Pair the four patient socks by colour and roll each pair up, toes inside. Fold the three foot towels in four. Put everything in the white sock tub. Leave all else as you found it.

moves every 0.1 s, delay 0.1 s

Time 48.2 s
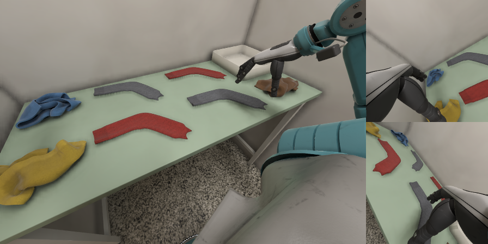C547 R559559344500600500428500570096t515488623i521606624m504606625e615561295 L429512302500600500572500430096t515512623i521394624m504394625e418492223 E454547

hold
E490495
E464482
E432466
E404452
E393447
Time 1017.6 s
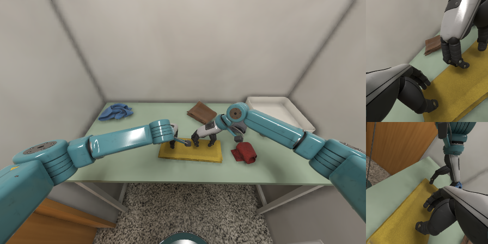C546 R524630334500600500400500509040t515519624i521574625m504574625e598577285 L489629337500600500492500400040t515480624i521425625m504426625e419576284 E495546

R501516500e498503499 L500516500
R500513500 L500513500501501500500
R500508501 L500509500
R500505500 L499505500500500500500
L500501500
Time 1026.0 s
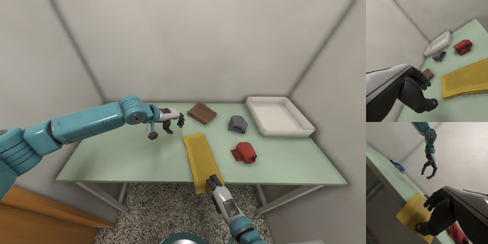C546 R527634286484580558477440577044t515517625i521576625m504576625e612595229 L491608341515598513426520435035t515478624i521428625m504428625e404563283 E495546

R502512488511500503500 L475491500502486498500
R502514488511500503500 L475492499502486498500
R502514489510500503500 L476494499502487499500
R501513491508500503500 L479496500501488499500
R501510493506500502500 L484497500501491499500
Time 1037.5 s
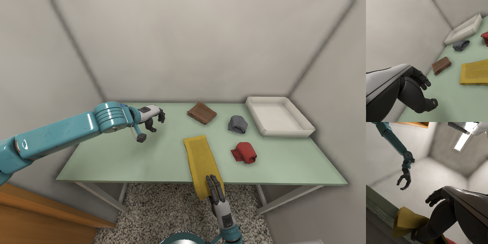C546 R526636291473521594494402520076t515501624i521592625m504592625e597607231 L473604341513597522451526416035t515478624i521428625m504428625e392566273 E495546

R501496496
R500497498
hold
R500500500
hold
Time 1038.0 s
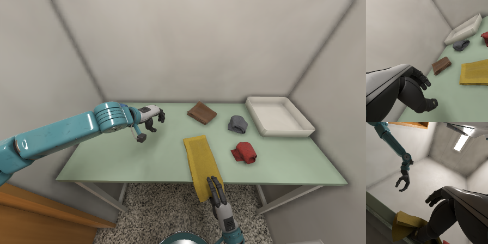C546 R526634289473521594494402520076t515501624i521592625m504592625e598606230 L473604341513597522451526416035t515478624i521428625m504428625e392566273 E495546

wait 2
L505501500499501500500t500495500i500505500m500505500e502497504
R500501500 L511503499499503501500t500489500i500511500m500511500
R500502499 L518506499499505501500t500489500i500512500m500511500
L522509498498506501500i500505500m500507500
R500502498 L526511498497507501500t501494498i500505498m500502499
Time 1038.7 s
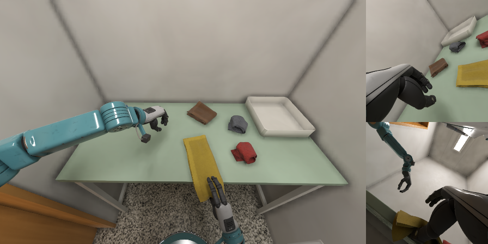C547 R524633292472521594494402520076t515501624i521592625m504592625e597604234 L477604344513597520447524418015t515468624i521439626m504438625e393564278 E495546

R501503498499501500500 L528513498497508502500t500501500i500503500m500502500
R501503498 L529514498498508502500t500499501m500503501
R501503498499500500500 L528515498497507502500m500503501
R500503498 L527516498497507502500m500501500
R500503497499500500500 L527517498497507503500t501488496i500509497m500505498e523500511
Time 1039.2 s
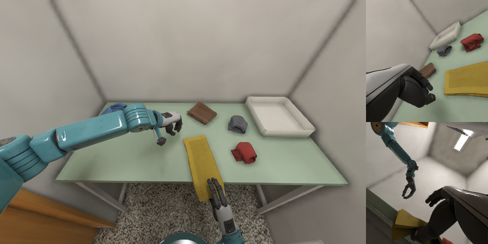C547 R525635291473522594494402521076t515501624i521592625m504592625e596605233 L491611342511598513436517425008t515465625i521442626m504442626e404567285 E495546

R501503497499500500500 L526518498497507503500t500498500i500501500m500501500
R501504497498500499500 L525517498497507503500
R501504498 L524519498497507503500i500496501
R501503497498500500500 L523520498497507503500m500499500
R501503497498500500500 L522521498497506503500t500501500
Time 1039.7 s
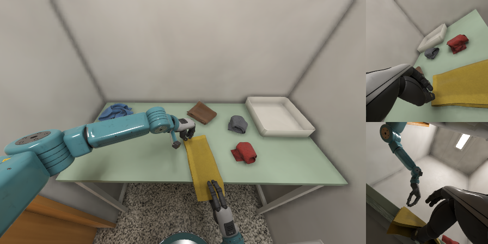C546 R527638286474524593493403523076t515501624i521592625m504592625e598606229 L506622338507600506426509434005t515463625i521443625m504443626e419569287 E495546

R501504496497500499500 L521522498497506503500
R501504497497500499500 L519522498497506504500
R501504497497500499500 L517521498498505504500
R500503497497500499500 L513517498499503503500
L508511499499502501500
